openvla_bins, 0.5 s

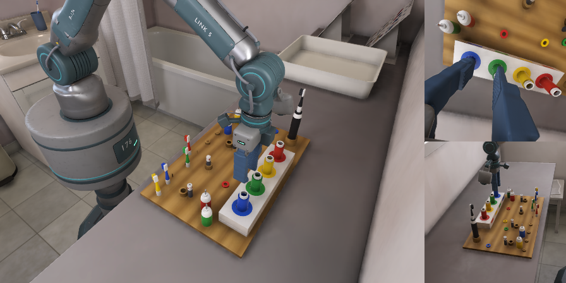R 96 62 652, 1 75 66, 56 -56 62, 37. Camera 616, 0 -76 -65

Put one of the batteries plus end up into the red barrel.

146 67 194 127 127 129 76
